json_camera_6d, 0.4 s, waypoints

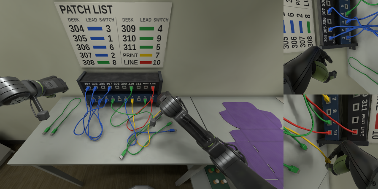R 154 62 607, 56 35 75, -50 -58 64, 2, tips 15 34 124, 16 57 125, 7 44 64, -10 41 57, -21 41 52. L -406 -6 517, -55 24 80, -62 52 -58, 16, tips 15 -25 124, 15 -68 125, 6 -44 74, -10 -40 66, -22 -39 59. Base. Head 0 42. Camera 1351, 0 -75 -66
{"right": {"position": [0.154, 0.062, 0.607], "rotation": [-0.659, 0.737, 0.151, -0.501, -0.580, 0.642], "gripper": 0.002, "thumb": [0.015, 0.034, 0.124], "index": [0.016, 0.057, 0.125], "middle": [0.007, 0.044, 0.064], "ring": [-0.010, 0.041, 0.057], "little": [-0.021, 0.041, 0.052]}, "left": {"position": [-0.406, -0.006, 0.517], "rotation": [0.555, 0.820, 0.138, -0.625, 0.521, -0.582], "gripper": 0.016, "thumb": [0.015, -0.025, 0.124], "index": [0.015, -0.068, 0.125], "middle": [0.006, -0.044, 0.074], "ring": [-0.010, -0.040, 0.066], "little": [-0.022, -0.039, 0.059]}, "base": [0.000, 0.000, 0.000], "head": [0.000, 0.726]}

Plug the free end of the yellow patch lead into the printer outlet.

{"right": {"position": [0.125, 0.000, 0.547], "rotation": [-0.554, 0.832, 0.038, -0.686, -0.482, 0.545], "gripper": 0.000, "thumb": [0.017, 0.052, 0.117], "index": [0.019, 0.041, 0.118], "middle": [0.007, 0.045, 0.062], "ring": [-0.010, 0.043, 0.055], "little": [-0.021, 0.042, 0.051]}, "left": {"position": [-0.406, -0.006, 0.518], "rotation": [0.555, 0.820, 0.137, -0.625, 0.520, -0.582], "gripper": 0.016, "thumb": [0.015, -0.025, 0.124], "index": [0.015, -0.068, 0.125], "middle": [0.006, -0.044, 0.073], "ring": [-0.010, -0.040, 0.066], "little": [-0.021, -0.039, 0.059]}, "base": [0.000, 0.000, 0.000], "head": [0.000, 0.726]}
